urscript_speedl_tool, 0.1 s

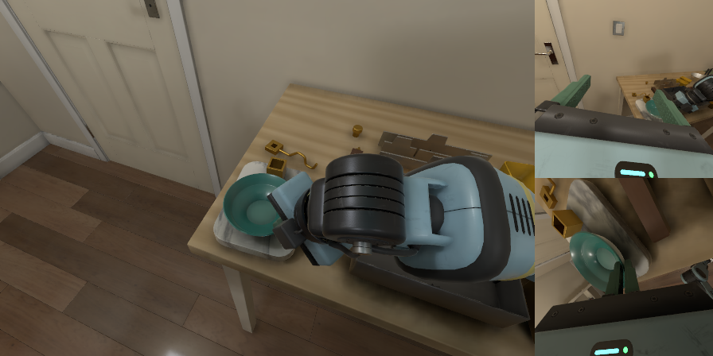R 26 377 220, -29 88 39, 56 48 -68, 5. L -319 99 226, 63 10 77, 75 13 -64, 110. Base. Head 7 49. Camera 434, 0 76 65, 100 0 0

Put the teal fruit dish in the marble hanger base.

speedl(in_tool([0.000, 0.000, 0.000, 0.00, 0.00, 0.00]), a=5) # right
rq_move(199) # right
speedl(in_tool([0.000, 0.000, 0.000, 0.00, 0.00, 0.00]), a=5) # left
rq_move(0) # left
set_base([0.000, 0.000, 0.00])
set_head([0.00, 0.00])
